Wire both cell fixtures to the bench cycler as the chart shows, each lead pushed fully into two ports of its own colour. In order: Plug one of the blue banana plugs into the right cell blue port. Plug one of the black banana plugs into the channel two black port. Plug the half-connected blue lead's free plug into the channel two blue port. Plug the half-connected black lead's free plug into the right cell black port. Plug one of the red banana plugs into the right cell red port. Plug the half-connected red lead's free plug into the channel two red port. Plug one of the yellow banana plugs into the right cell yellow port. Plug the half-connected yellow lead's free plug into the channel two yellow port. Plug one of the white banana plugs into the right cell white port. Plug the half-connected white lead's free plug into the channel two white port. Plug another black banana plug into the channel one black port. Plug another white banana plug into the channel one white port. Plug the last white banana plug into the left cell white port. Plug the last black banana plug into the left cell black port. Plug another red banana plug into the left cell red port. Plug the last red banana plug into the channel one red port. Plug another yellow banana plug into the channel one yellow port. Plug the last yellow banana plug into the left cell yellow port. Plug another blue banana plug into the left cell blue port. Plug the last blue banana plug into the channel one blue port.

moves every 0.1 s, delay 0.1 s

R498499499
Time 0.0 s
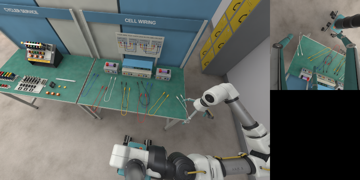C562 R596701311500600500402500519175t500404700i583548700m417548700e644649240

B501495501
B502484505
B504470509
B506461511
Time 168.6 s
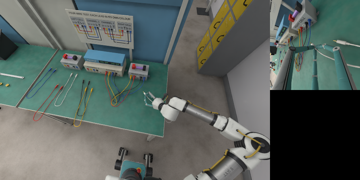C562 R519706348461561569530579447006t500492699i509504699m491504699e621634254

R474495527503522500500
R472495529504522500500
R472495530503522500500
R471496530503522500500e446505546
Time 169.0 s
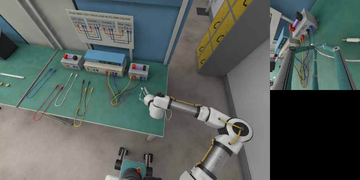C562 R512705358480559578516581443006t500492699i509504699m491504699e609635270

R472495531503523500500e441503543
R471496530504523500500e438504540
R472496530504522500500e437506535
R474499529504521500500e440508529
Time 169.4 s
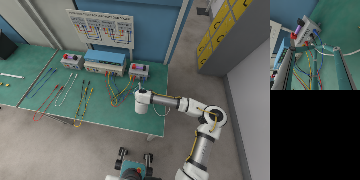C562 R504703369501557582500582443006t500492699i509504699m491504699e589636284

R481504527503516500500
R488509523502510500500
R496515520501505500500
R501518517
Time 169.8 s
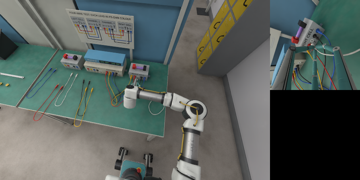C562 R500705378515554583490584447006t500492699i509504699m492504699e572639293

R501514511
hold
hold
hold
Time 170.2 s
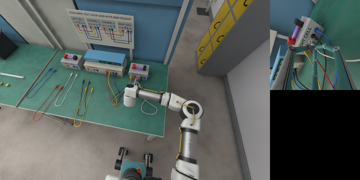C562 R500710382516554582490584447006t500492699i509504699m491504699e569643294

hold
hold
hold
hold
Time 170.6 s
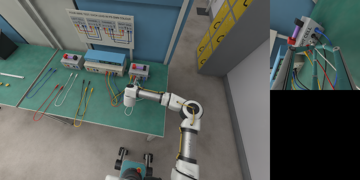C562 R500710382516554583490584447006t500492699i509504699m491504699e569643294

hold
R500499500500499500500
R501499501499499500500
R501499502
R501498504
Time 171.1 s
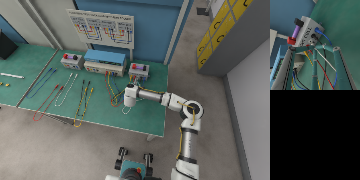C562 R501710382515554583490584447006t500492699i509504699m491504699e570643293

R500498506
R501498507
R500499505
hold
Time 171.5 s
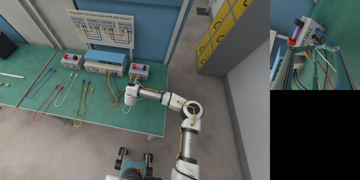C562 R501710384515555582490584446006t500492699i509504699m491504699e570643293

hold
hold
R500498503t500502499i494498498m505498498
R501497506t500508497i487494495m513493495
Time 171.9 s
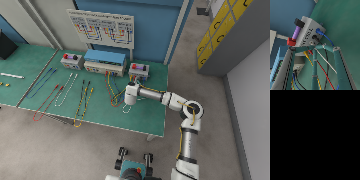C562 R501710385515555582490584446006t500492699i509504699m492504699e570643294

R502497508501500500500t500515494i478489490m521488490
R503497509t500516493i475486488m525486488
R504497510501501500500t500508497i481489492m519490492
R504498510t500507498i482490492m518490492
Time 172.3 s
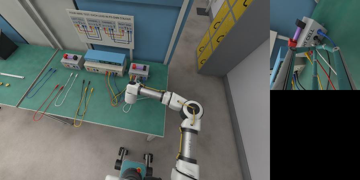C562 R502709387515555582490584446000t500498695i508504698m492504699e570644294

R503497510t500507498i480489491m520489491
R504498511t500507497i479487490m521487490
hold
hold
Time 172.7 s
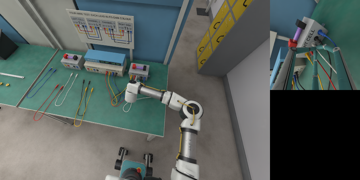C562 R502709389515555582490583446000t500500695i507506699m492506699e570644294

Rt500505498i481487491m519487491
Rt500499501i488491495m512491495
Rt500495502i493494497m507494497
hold
R503498509t500496502
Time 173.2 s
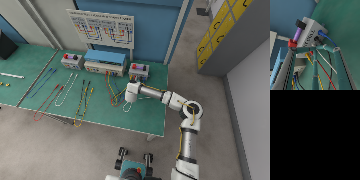C562 R502709389515555582490583446001t500500695i507506698m492507698e570644295

R503498509
R503498510
R503498508
R503498507
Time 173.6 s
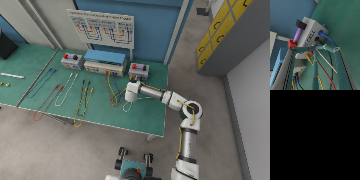C562 R502709390515555582489583446004t500496697i508507698m492507698e569644294

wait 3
R502499502
R501500498e499498500
R500501495
R498501494i493494498m508494498
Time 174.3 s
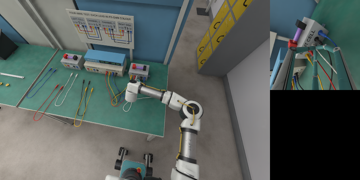C562 R502709389515555582489583446004t500496697i507506698m492506698e570644294

R498500495t500501500i493496498
Rt500502499i493498498m508497497
Ri494498498
Rt500503499i493497497m508497497
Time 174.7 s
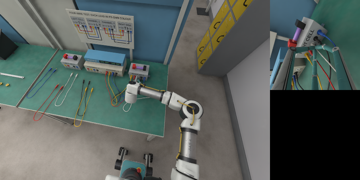C562 R502710388515554582489584447000t500495697i506503698m493503698e569643294

Rt500504499i492496497m509496497
Rt500505498i490495496m511495496
Rt500506498i489495496m512495496
Rt500507498i487494495m513494495
R499499498t500504499i491496497m510496497
Rt500499501i497500499m503500499
hold
Rt500497502i501502501m500502501
Rt500498501
Rm500502501
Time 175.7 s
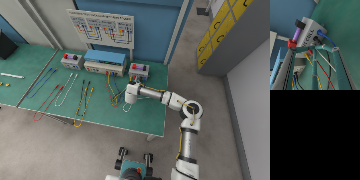C562 R502710388515554583489584447002t500493699i507503699m493502699e569643294

hold
Rm501503500
Rt500498500i502502501m499504500
R499499499t500493500i507506501m494507500
R499499498i506505500m493507500
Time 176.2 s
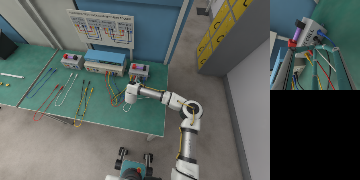C562 R502710388515554582489584447007t500490699i508504700m491505700e569643294

R499497497
R498494495i503501500m497502500
R498486491i503501500
R498478485m500499500
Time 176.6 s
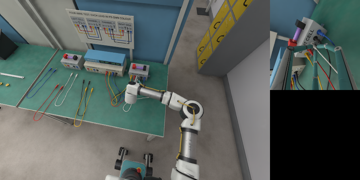C562 R502709387515554582489584447020t500485699i513508699m485510699e570643294

R502475479500505500500i499500500m501498500
R507479474498510501500
R513486471498516501500m501499500
R518491469497519501500m501499500
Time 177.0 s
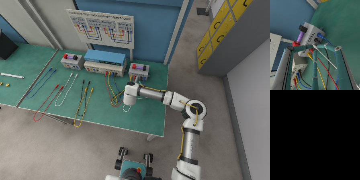C562 R504702380520555581485583447019t500485699i513508699m486508699e571639293

R520493468497521501500
R521493468496522502500e493494501
R522494469497522502500e493496501
R522494469497522501500e494491500
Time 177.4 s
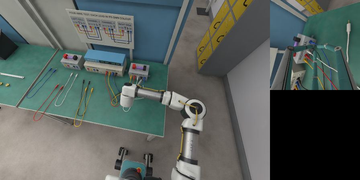C562 R511700370535558573473581448018t500485699i513508699m487508699e569637293

R522494469497522501500e492485499
R522494469496522501500e490475497
R522494469496522501500e490470495
R522494469496522501500e490470494
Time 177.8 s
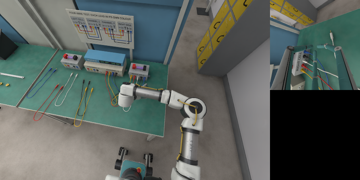C562 R521699357553562558457578455018t500485699i513508699m487508699e567632292

R516495477497516501500e493478495
hold
R502498495499504500500
hold
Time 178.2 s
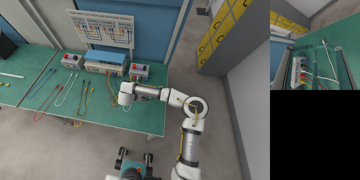C562 R527698350561564547449577461018t500485699i513508699m487508699e564623291

R499499499500501500500
hold
R500499500
R501499500 B499501500
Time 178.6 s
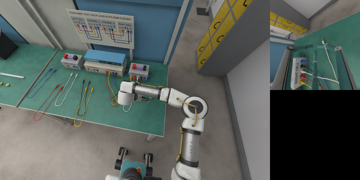C562 R527698350561564546449577461018t500485699i513508699m487508699e564623291

R502499500 B499502500
R503499500 B498504500
R504499502 B497505500
R505499502 B496506500
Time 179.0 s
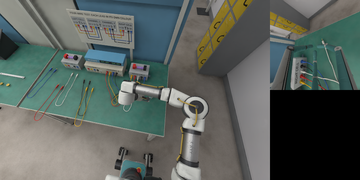C562 R528698350561564546448577461018t500485699i513508699m487508699e564623291

R506498502 B496506500
R508499503 B496507500
R510499503 B495508500
R511499504 B494509500
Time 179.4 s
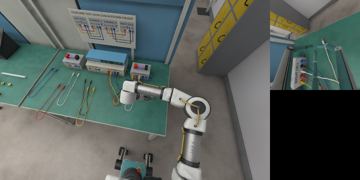C562 R531698351561564546449577461018t500485699i513508699m487508699e566623290

R511498504 B494510500
R512498504 B494510500
R514499505 B493511500
R515499505 B492512500
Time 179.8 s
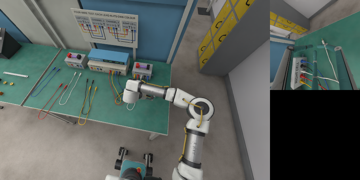C562 R535698353561564546449577461018t500485699i513508699m487508699e570623289

R516498505 B492513500
R515499506 B492513500
R517499506 B492514500
R518499506 B491514500
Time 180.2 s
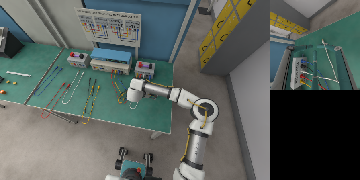C562 R541698355561564546449577461018t500485699i513508699m487508699e574623288

R519499506 B491515500
R519499506 B490515500
R519499507 B491515500
R519498507 B490515500
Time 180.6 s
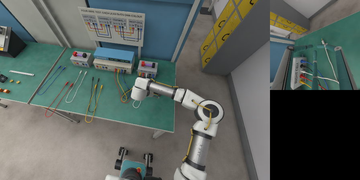C562 R548698358561564546449576461018t500485699i513508699m487508699e579623287

R519498507 B491515500
R519499506 B490516500
R519498507 B491516500
R519499507 B490515500
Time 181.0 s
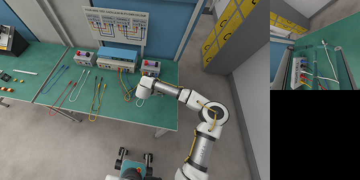C562 R554698360561564546448576461018t500485699i513508699m487508699e583624285

R519498507 B491515500
R519499506 B491515500
R519499506 B491515500
R517499506 B491514500
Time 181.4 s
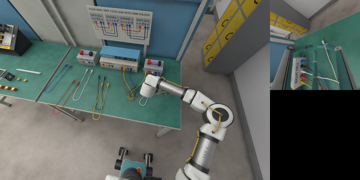C562 R561698363561564546448577461018t500485699i513508699m487508699e588624283

R517499506 B491513500
R517499506 B492513500
R516499505e510500494 B492513500
R515498505 B493512500
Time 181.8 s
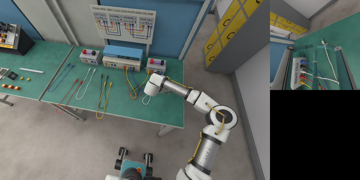C562 R567698365561564546449577461018t500485699i513508699m487508699e591625281

R513498505 B493511500
R513498505 B493510500
R513499504 B494510500
R511498503 B495509500
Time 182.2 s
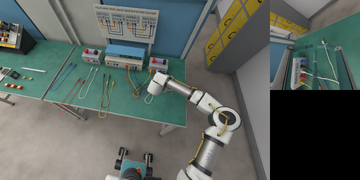C562 R572698367561564546449577461018t500485699i513508699m487508699e593624279

R510499503 B495508500
R508499503 B495507500
R508498502 B496506500
R506499502 B497505500
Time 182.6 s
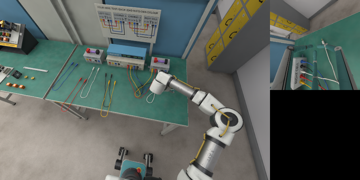C562 R576697369561564546449577461018t500485699i513508699m487508699e595625278

R505499502 B497504500
R503499501 B498504500
R502498500
hold
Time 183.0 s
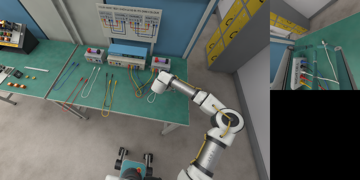C562 R578698370561564546449577462018t500485699i513508699m487508699e596625277

hold
hold
hold
R499500499500501500500
R498506500500507499500
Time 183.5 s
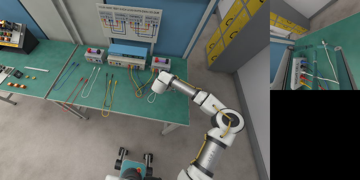C562 R579698369561564546449577461018t500485699i513508699m487508699e596625277

R496514501501513498500
R495521503501518497500
R495522504501519497500
R495522503502520497500
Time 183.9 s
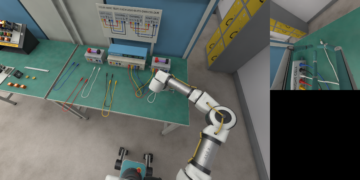C562 R578702369567563538445578468018t500485699i513508699m487508699e590628282

R495522502502520497500
R495522502502520497500
R496521502501518497500
R497514501501513498500
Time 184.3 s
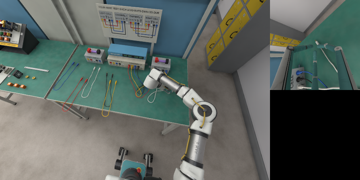C562 R578710370577560522442580483018t500485699i513508699m487508699e578636289

hold
hold
hold
hold
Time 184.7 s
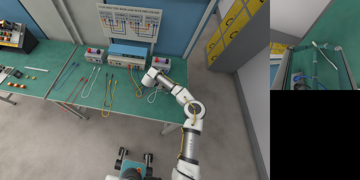C562 R578713369580559513442581490018t500485699i513508699m487508699e572641292

hold
hold
hold
R499499500
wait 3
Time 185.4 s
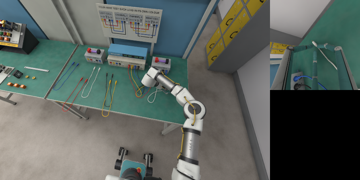C562 R578713370580559514442581490018t500485699i513508699m487508699e572641292

R505503500
R511507501500501500500
R516511501
R515511501
R510509500500501499500
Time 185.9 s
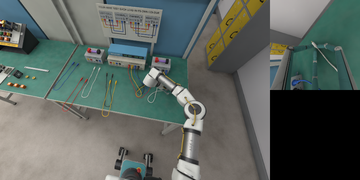C562 R582716370580559513442581491018t500485699i513508699m487508699e573642292

R506507500
R502505500
hold
hold
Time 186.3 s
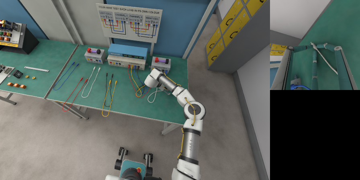C562 R584719370580558512442581491017t500485699i513507699m487506699e574644292

Rm499502501
Rm499503501
Rt500503500i498501501m502501501
Rt500505500i496500501m504500501
Rt500501500i500502500m501502500
Rt500503499i496499499m504499499
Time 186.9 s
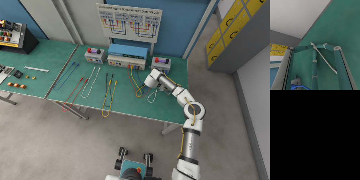C562 R584719371580558512442581491012t500488699i511505699m489505699e574644293

Rt500503499i496499499m504499499
hold
hold
hold
hold
